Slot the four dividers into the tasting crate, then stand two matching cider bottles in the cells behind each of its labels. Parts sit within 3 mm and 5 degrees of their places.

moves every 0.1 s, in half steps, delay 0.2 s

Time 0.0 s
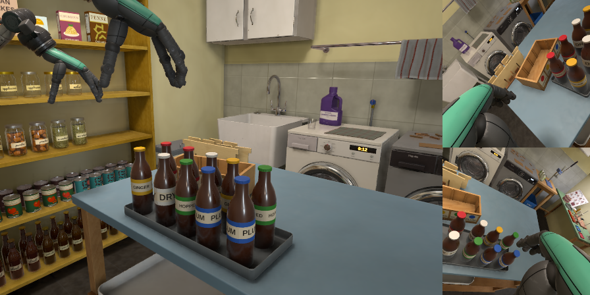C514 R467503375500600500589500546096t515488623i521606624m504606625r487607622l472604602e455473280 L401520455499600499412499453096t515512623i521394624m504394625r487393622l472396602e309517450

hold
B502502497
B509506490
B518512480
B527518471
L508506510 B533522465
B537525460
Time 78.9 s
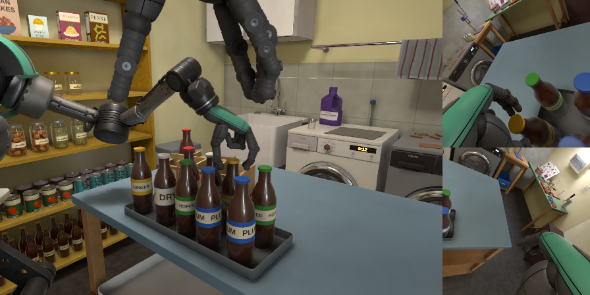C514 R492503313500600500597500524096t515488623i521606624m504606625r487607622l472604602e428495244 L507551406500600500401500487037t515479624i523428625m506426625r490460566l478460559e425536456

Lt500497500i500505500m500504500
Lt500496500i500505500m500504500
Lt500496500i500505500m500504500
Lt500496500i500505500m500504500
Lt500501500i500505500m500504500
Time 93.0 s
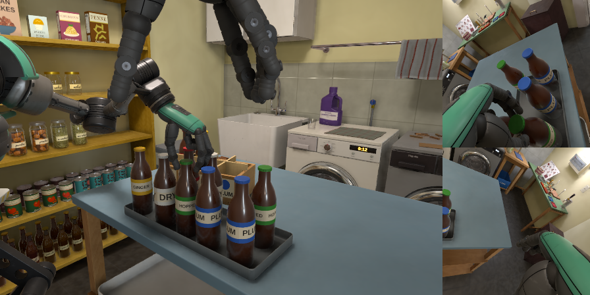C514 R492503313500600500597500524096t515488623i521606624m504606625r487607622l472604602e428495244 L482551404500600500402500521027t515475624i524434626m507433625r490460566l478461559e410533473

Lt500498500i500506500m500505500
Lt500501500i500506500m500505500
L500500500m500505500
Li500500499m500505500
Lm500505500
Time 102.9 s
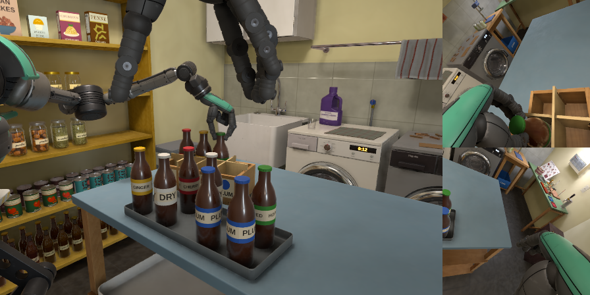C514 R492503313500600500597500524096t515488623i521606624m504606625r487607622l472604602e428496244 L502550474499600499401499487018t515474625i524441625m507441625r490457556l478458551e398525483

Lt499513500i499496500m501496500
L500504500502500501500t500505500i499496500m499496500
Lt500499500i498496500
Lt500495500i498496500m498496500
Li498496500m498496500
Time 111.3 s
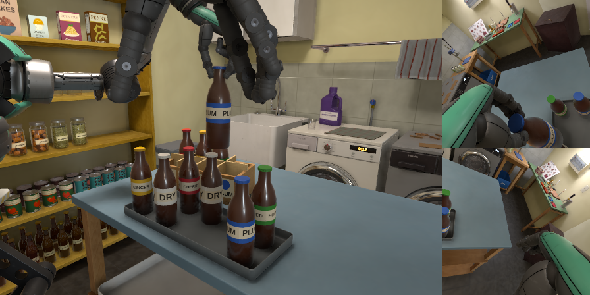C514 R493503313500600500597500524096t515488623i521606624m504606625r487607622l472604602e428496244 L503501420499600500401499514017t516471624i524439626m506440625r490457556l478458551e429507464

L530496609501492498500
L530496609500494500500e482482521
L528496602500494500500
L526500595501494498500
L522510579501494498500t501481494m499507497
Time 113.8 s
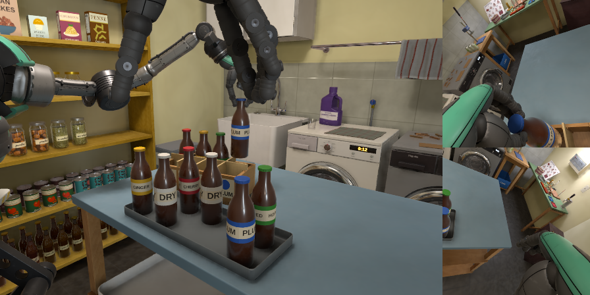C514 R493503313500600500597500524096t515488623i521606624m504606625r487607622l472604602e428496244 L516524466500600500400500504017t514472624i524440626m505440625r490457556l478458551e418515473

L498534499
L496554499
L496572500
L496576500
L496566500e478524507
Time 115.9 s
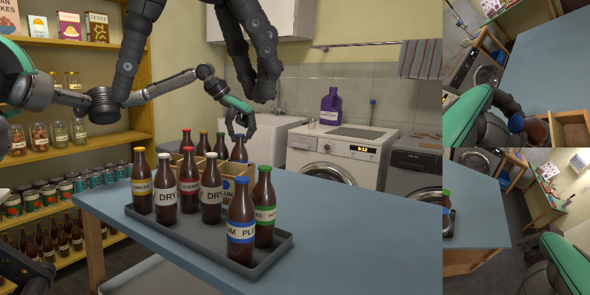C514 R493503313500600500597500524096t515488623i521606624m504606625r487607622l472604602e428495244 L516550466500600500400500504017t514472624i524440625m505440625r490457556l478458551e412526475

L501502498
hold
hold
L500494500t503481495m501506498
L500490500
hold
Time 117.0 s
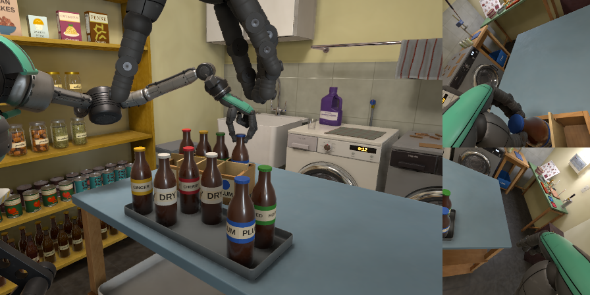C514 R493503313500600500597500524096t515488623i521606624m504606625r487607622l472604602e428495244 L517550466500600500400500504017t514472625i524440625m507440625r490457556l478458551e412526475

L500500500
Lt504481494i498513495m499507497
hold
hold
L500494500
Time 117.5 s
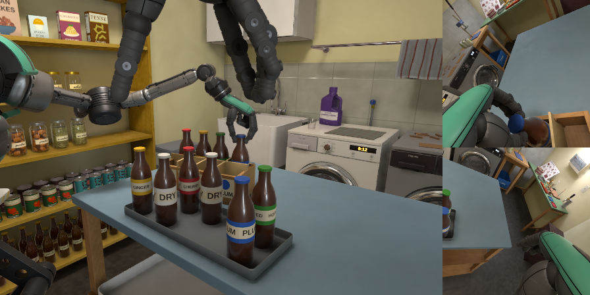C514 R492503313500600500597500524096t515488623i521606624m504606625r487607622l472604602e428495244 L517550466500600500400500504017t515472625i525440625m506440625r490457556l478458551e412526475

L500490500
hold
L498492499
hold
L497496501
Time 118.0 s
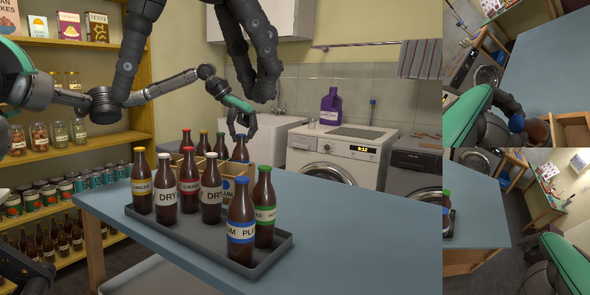C514 R493503313500600500597500524096t515488623i521606624m504606625r487607622l472604602e428495244 L517549466500600500400500504017t515472625i525440625m506440625r490457556l478458551e413526475

L497500501
L498502499
hold
L498498499
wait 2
L500494500
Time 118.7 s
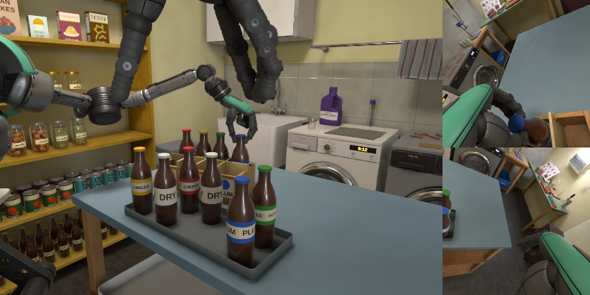C514 R492503313500600500597500524096t515488623i521606624m504606625r487607622l472604602e428495244 L516550466500600500400500504017t515472625i525440625m506440625r490457556l478458551e412526475

L499490502
hold
hold
hold
L498496499
L498500499
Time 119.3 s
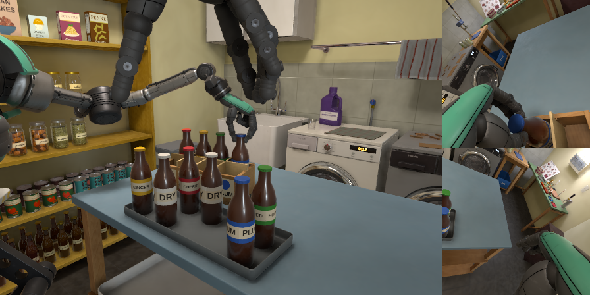C514 R493503313500600500597500524096t515488623i521606624m504606625r487607622l472604602e428495244 L517550466500600500400500504017t515472625i525440625m506440625r490457556l478458551e412526475

L498502499
hold
Lt504481494i496514494
hold
L499498502
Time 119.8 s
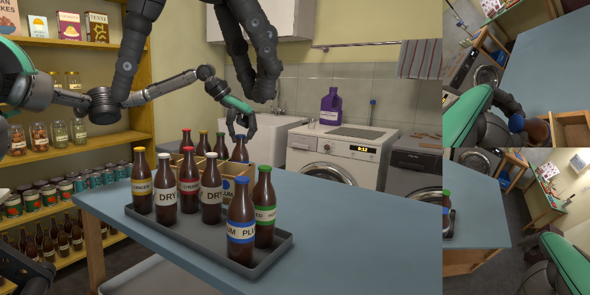C514 R492503313500600500597500524096t515488623i521606624m504606625r487607622l472604602e428495244 L516550466500600500400500504017t515472625i524440625m506440625r490457556l478458551e412526475

hold
L500494500
L498492499
L498490499
Lt501480494i498514495m500505498
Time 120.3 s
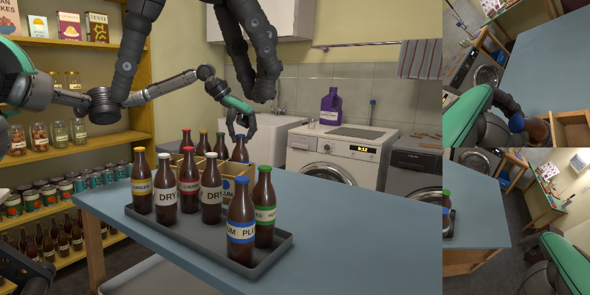C514 R493503313500600500597500524096t515488623i521606624m504606625r487607622l472604602e428495244 L516550466499600500400499504017t516472625i523440625m506441625r490457556l478458551e412526475

L500494500
L500498500
L498500499
L498502499
hold
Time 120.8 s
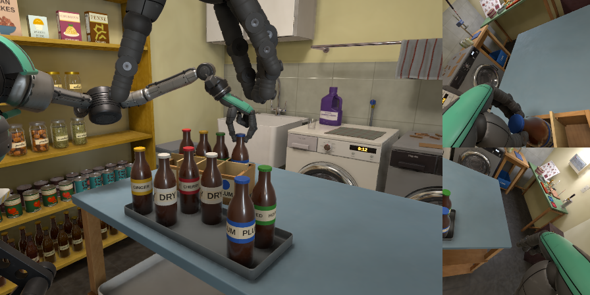C514 R493503313500600500597500524096t515488623i521606624m504606625r487607622l472604602e428495244 L517550467500600500400500504017t516472625i523439625m506441625r490457556l478458551e412526475

hold
Lt498503500i500496500m500496500
Lt497511500m501496500
Lt497513500i499496500
Lt498513500i498496500m502496500
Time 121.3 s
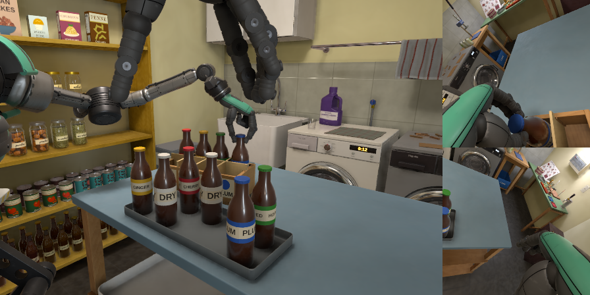C514 R492503313500600500597500524096t515488623i521606624m504606625r487607622l472604602e428495244 L516550466500600500400500504026t514477625i523436626m507437625r490457556l478458551e412526475

L500502500t499506499i498496499m501496499
Lt499501499m500496499
L498502499t500498500i501495500m499496500
Lt500497500i501494500m498494500
Li500493501m498494501
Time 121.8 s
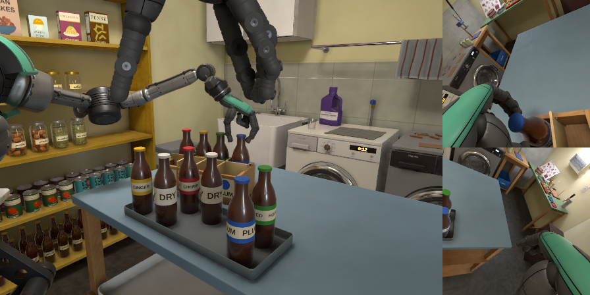C514 R492503313500600500597500524096t515488623i521606624m504606625r487607622l472604602e428495244 L516550466500600500400500504038t512485624i521431625m507432624r490457556l478458551e412526475

Lm498494500
Lm498495500
Lm499497500
Lt503497500i502503499m502502500r500503510l501503509
L502498501t503495500m502502500
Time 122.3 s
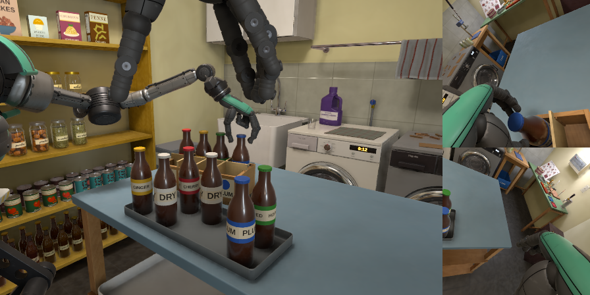C514 R492503313500600500597500524096t515488623i521606624m504606625r487607622l472604602e428495244 L516550466500600500400500504044t512482624i521424626m504424625r490457556l478458551e412526475

L503496499t502498500m502501500
Lt501497500m500501500
Lt501491499i500504500m500505499r500499499l500500499
L500498500t500499500i500500501m500501500r500500501l500500501
Lt500493499i500503500m500504499r500500499l500500499
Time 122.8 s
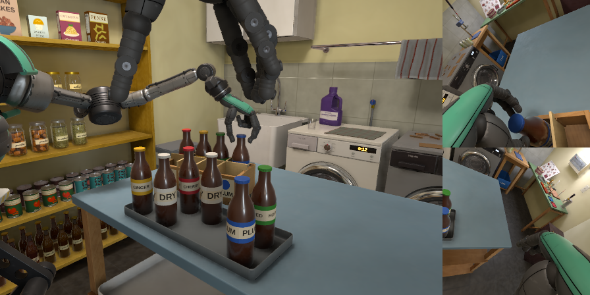C514 R492503313500600500597500524096t515488623i521606624m504606625r487607622l472604602e428495244 L517550466500600500400500504032t515475624i523429625m506428625r490460565l479461559e412526475

Lt499501501m500501501r500500501l500500501
Lt500498501i500505500m500504501
Lt500498501m500503501
Lt500496500i500504500m500505500
Lt500495500i500505500m500505500
Lt500500499i500505500m500505500
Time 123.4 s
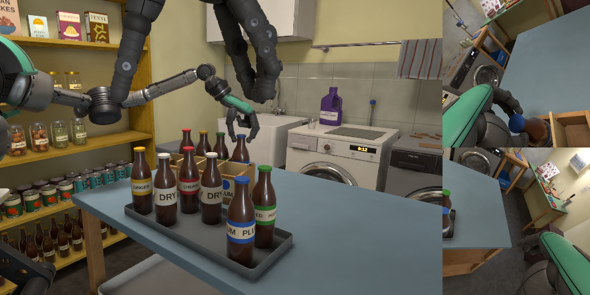C514 R492503313500600500597500524096t515488623i521606624m504606625r487607622l472604602e428495244 L517550466500600500400500504025t515473625i523433625m506433625r490460566l479461560e412526475

Lt500501500i500504500m500505500
Li500499500m500505500
Li500498500m500505500
Lm500506500
Lt501493499i500503500m500502499
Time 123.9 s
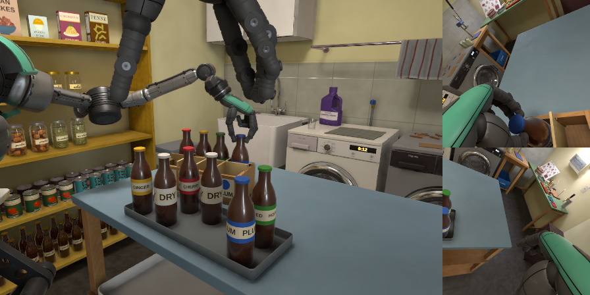C514 R492503313500600500597500524096t515488623i521606624m504606625r487607622l472604602e428495244 L517550466500600500400500504022t515474625i523436625m506440626r490460566l479461560e412526475

Lt501485496i500507498m500504497r500500498l500500498
Lt502478493i499510497m499507495r500500497l501500497
Li499508497m499509495
Lt501484495i499507498m499509496r500500497l501499497
Lt501488497i499506499m500508497r500500497
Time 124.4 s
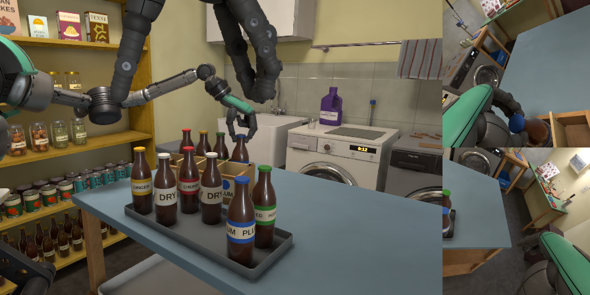C514 R492503313500600500597500524096t515488623i521606624m504606625r487607622l472604602e428495244 L517550466500600500400500504017t515471624i524438625m506440625r490460563l479461557e412526475

Ll500500498
Lr500500497l500500498
Ll500500498
L500498500
L500494500m500507497r499499498l500499498
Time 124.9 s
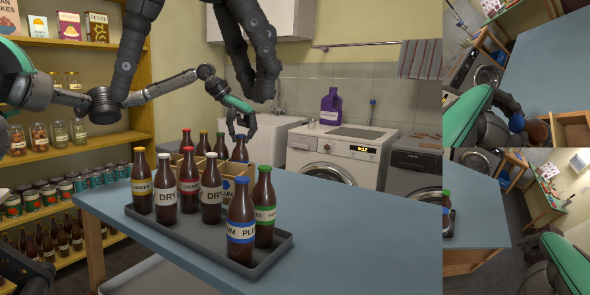C514 R492503313500600500597500524096t515488623i521606624m504606625r487607622l472604602e428495244 L517550466500600500400500504017t515472624i524439625m506440625r491460560l479460554e412526475

L501488498
Lt501485496i499506498r500499498l500499498
Lt501484495i499507497m499509496r500499498
L499494497t501482495i499508497l500499499
Lt501481494m499510495r499499499
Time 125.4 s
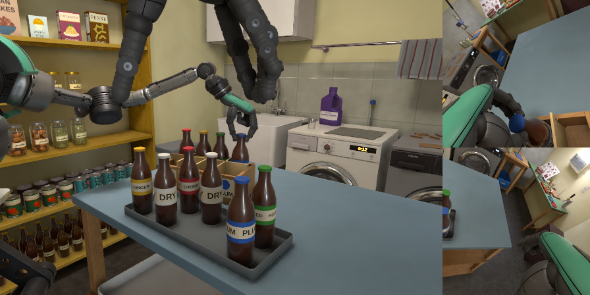C514 R493503313500600500597500524096t515488623i521606624m504606625r487607622l472604602e428495244 L517549466499600500400499504017t515472624i524439625m506440626r490459557l479459552e413526475

L499498497r499498499
L499502497
hold
hold
hold
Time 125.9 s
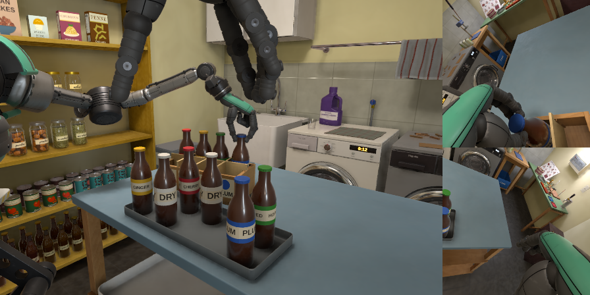C514 R493503313500600500597500524096t515488623i521606624m504606625r487607622l472604602e428495244 L517550466500600500400500504017t515471624i524439625m506440625r489457556l478458551e413526475

L498494499
L498492499
hold
hold
hold
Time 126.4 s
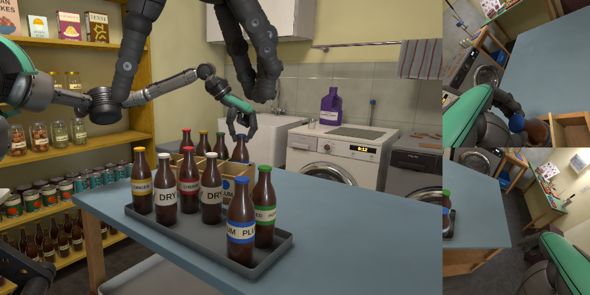C514 R493503313500600500597500524096t515488623i521606624m504606625r487607622l472604602e428495244 L517549466500600500400500504017t515471624i524439625m506440625r489457556l478458551e413526475

L498498499
L498500499
L498502499
hold
hold
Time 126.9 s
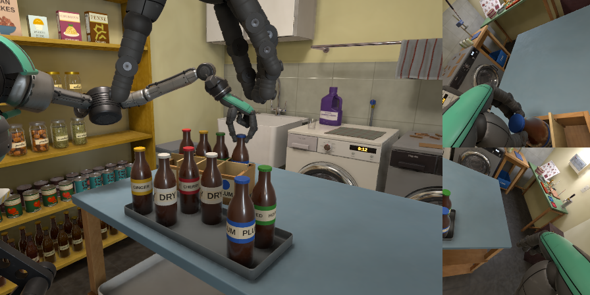C514 R492503313500600500597500524096t515488623i521606624m504606625r487607622l472604602e428495244 L517550466500600500400500504017t515471624i524439625m506440625r489457556l478458551e412526475

L499494497t501484495m500509496
L501490498t501482494i498509497
hold
Lm500510495
hold
L498496499
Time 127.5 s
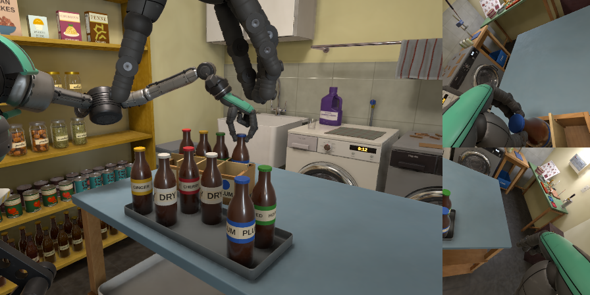C514 R493503313500600500597500524096t515488623i521606624m504606625r487607622l472604602e428495244 L517549466500600500400500504017t515471624i524439625m506440625r489457556l478458551e413526475

L498500499
L498502499
hold
hold
Lt498502500i500496500m501496500
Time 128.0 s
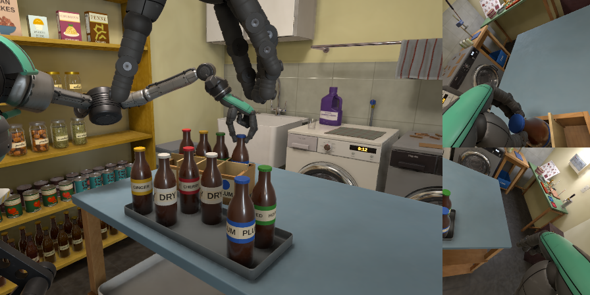C514 R493503313500600500597500524096t515488623i521606624m504606625r487607622l472604602e428495244 L517550465500600500400500504017t515472624i524439625m507440625r489457556l478458551e412526475

Lt497511500
Lt497513500i499496500
L500500500498500499500t498514500i499496500m501496499
Lt499506499i500496499m500496499
L500502500500500500500t500499500i500496500m500496500
Li500494500m498494500
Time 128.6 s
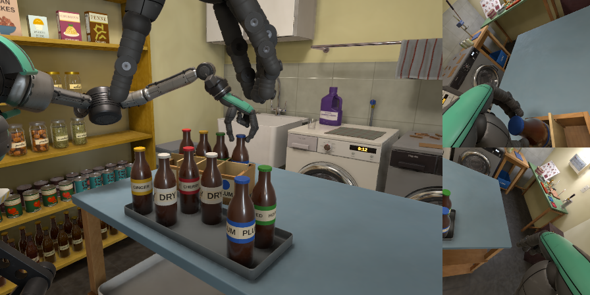C514 R492503313500600500597500524096t515488623i521606624m504606625r487607622l472604602e428495244 L517549465500600499400500504037t512486624i523433625m508434624r489457556l478458551e412526475

Li499493501m498494501
Li499493500m498494500
Lm498494501
Li499498500m498496500
hold
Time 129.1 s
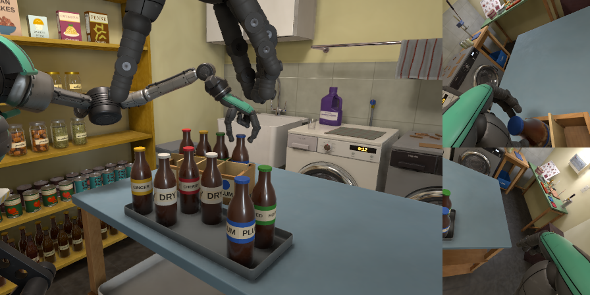C514 R492503313500600500597500524096t515488623i521606624m504606625r487607622l472604602e428495244 L517550465500600500400500504042t512483624i522425625m506427625r489457556l478458551e412526475

L498496499t503500500i502501501m502500500r501503508l501502506
L493478495
L485460488500502500500
L461450466500506500500
L437454445500508500500r500500502l500500502
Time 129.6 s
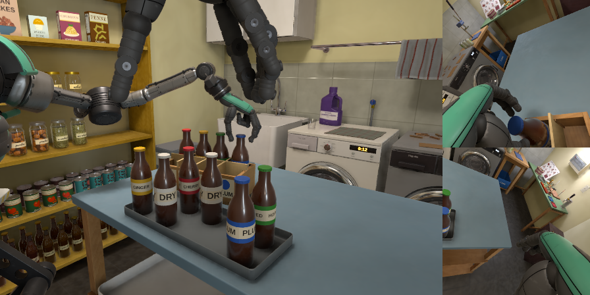C514 R492503313500600500597500524096t515488623i521606624m504606625r487607622l472604602e428495244 L516547465500600499400500504043t514482624i524424626m506424625r490460562l479460556e412525475

L420468429500510500500e455498528
L413482423499512502500r500500502e452500527
L412494420499512502500l500500501e453502523
L412500420499512502500
L417502424499512502500
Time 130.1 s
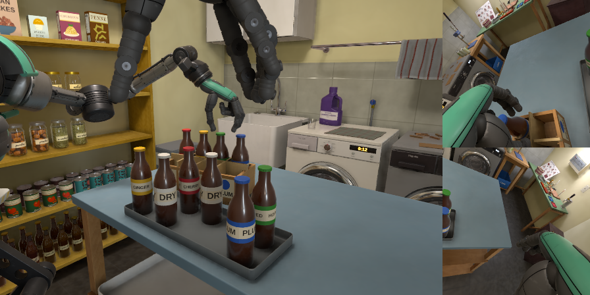C514 R492503313500600500597500524096t515488623i521606624m504606625r487607622l472604602e428495244 L496538447501600500401501513043t515482624i524425626m507424625r490460565l479460559e401525482

L425504433499512502500l500501501
L447514454
L471520474499504502500
L491516490
hold
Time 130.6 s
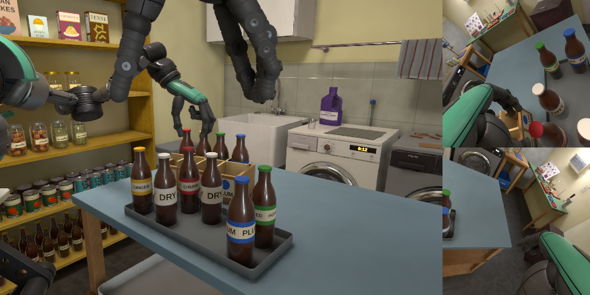C514 R492503313500600500597500524096t515488623i521606624m504606625r487607622l472604602e428495244 L481540434501600500402501520043t515482624i524425626m507424625r490460566l478461560e393526484

hold
hold
L501510498
L501522498
L501532498
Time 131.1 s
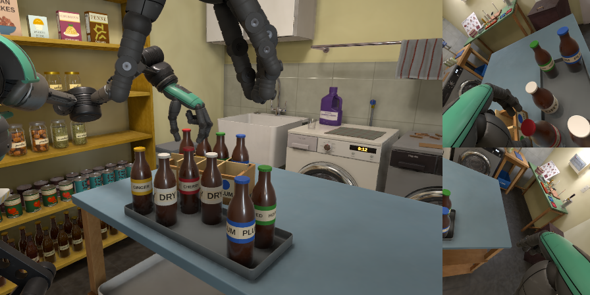C514 R492503313500600500597500524096t515488623i521606624m504606625r487607622l472604602e428495244 L480541433500600500402500521043t515482624i524425626m507424625r490460566l478461560e393526484

L500534500
L500534500
L500528500
L500516500
L500506500
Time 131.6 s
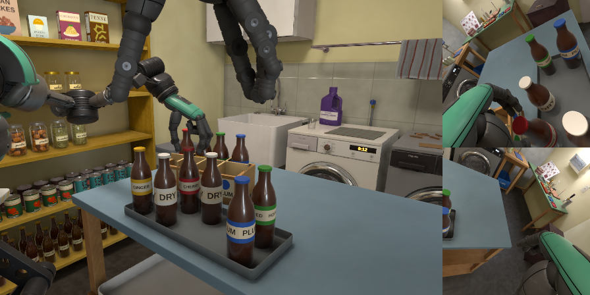C514 R492503313500600500597500524096t515488623i521606624m504606625r487607622l472604602e428495244 L480550432500600500402500521043t515482624i524425626m507424625r490460566l478461560e390529484

hold
hold
Lt500497500i500504500m500503500
Lt500495500i500507500m500505500
Lm500505500
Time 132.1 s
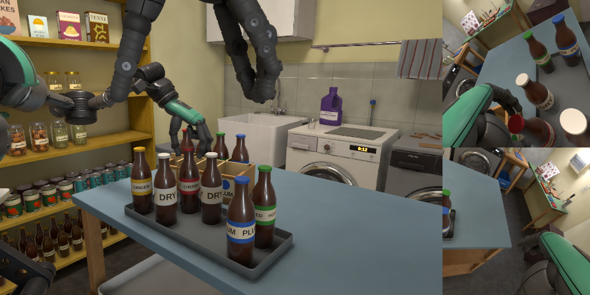C514 R492503313500600500597500524096t515488623i521606624m504606625r487607622l472604602e428495244 L480551432500600500402500521040t515481624i524427626m507426625r490460566l478461560e390529484

Lt500496500i500507500m500505500
Lt500496500i500507500m500505500
Li500507500m500505500
Lt500496500i500507499m500505500
Lt500496500i500507499m500505500
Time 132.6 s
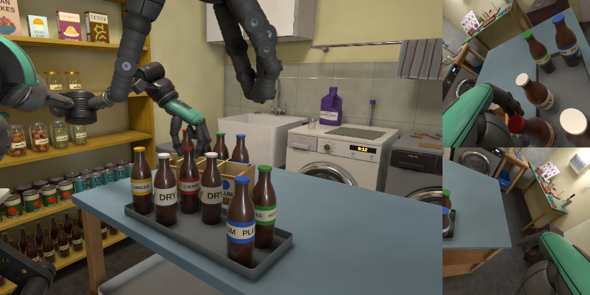C514 R492503313500600500597500524096t515488623i521606624m504606625r487607622l472604602e428495244 L480551432500600500402500521026t515476624i524437626m507433625r490460566l478461560e390529484

Lt500496500i500502500m500505500
Lt500501500m500505500
Lm500505500
Lt500498500i499503499m500501500
Lt501489498i499506498m499502498r500500499l501499499
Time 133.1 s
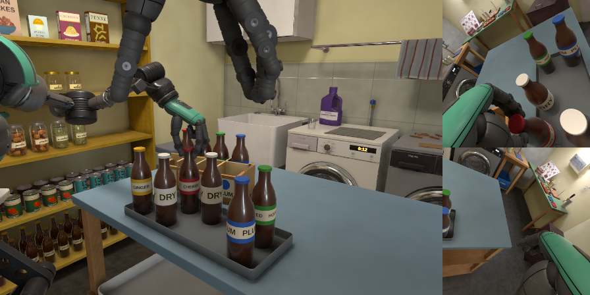C514 R492503313500600500597500524096t515488623i521606624m504606625r487607622l472604602e428495244 L480551432500600500402500521021t515475625i524439626m507439626r490460566l478461560e390529484

Lt501483496i499508497m499504497r500500497l501500497
Lm499505497
Li498509497m500506498r500500497l501500497
Lt502486496r500500497l501500497
Lt502485496i498510497
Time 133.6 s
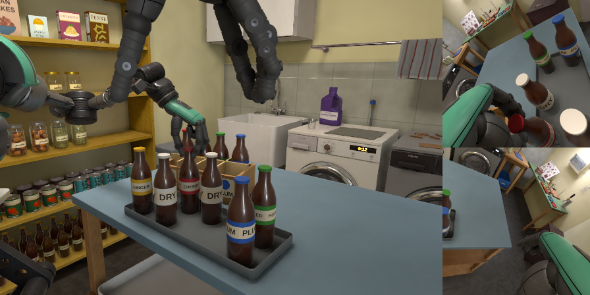C514 R492503313500600500597500524096t515488623i521606624m504606625r487607622l472604602e428495244 L480551432500600500402500521018t515472624i525439626m506440625r491460563l479461557e390529484

Lr499500497l500500498
L500496500r499500497l500500498
L500478500l500500498
L500454500r500499498l500499498
L499420502500502500500t502483495i497511497m500507497
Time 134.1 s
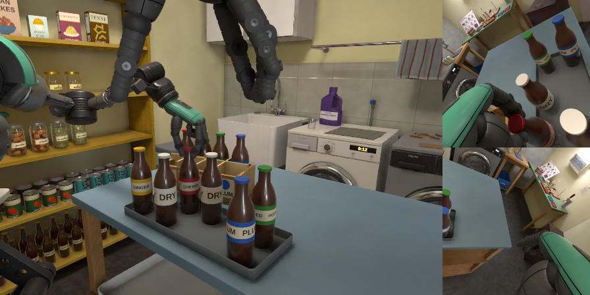C514 R493503313500600500597500524096t515488623i521606624m504606625r487607622l472604602e428495244 L480549432500600500402500521018t515472624i525440626m506440625r490460558l479461553e391529484

L496394505500504500500t502481494i497512496m500508496r500499499l500499499
L492384516500512500500r500499499l500499499
L486390531500520500500r500499499
L482412549500530500500l500499499
L478436560500536500500
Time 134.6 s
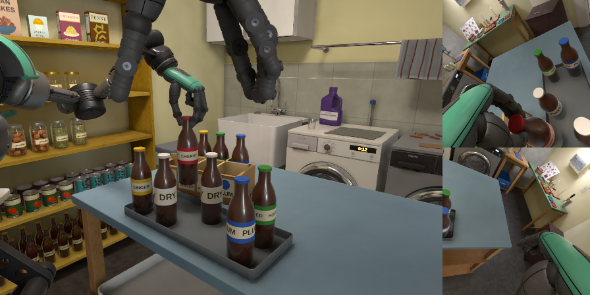C514 R493503313500600500597500524096t515488623i521606624m504606625r487607622l472604602e428495244 L479526436500600500404500529017t515472624i524440626m507440625r490459557l478459552e397522484

L476460566500538500500r499499499
L476474566500540500500
L477486566500540500500
L478494564502540501500
L478498564502538501500
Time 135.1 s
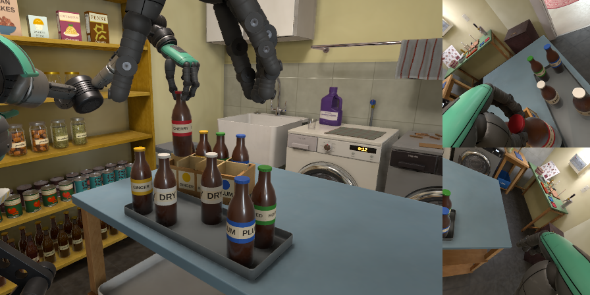C514 R492503313500600500597500524096t515488623i521606624m504606625r487607622l472604602e428495244 L473516454500600499422501562017t515472624i524440626m507440625r490458556l478459551e392518487

L476498564502538501500
L477496562500538500500
L479496556500536500500
L483498545502528501500e504488501
L488500532502520501500e499484504
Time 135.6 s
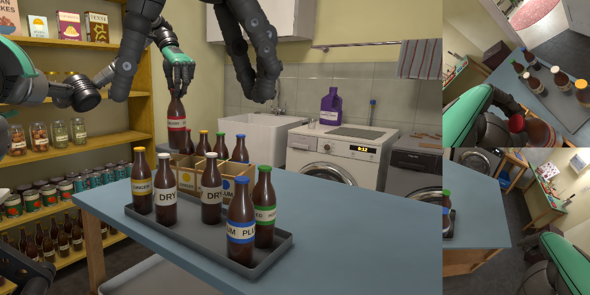C514 R492503313500600500597500524096t515488623i521606624m504606625r487607622l472604602e428495244 L468516469500600499444501583017t515472624i524440626m507440625r489458556l478459551e391517487

L491504518502512501500e492484505
L495508509502506501500e490494503
L497506503e493496502
hold
L500498500500500500500
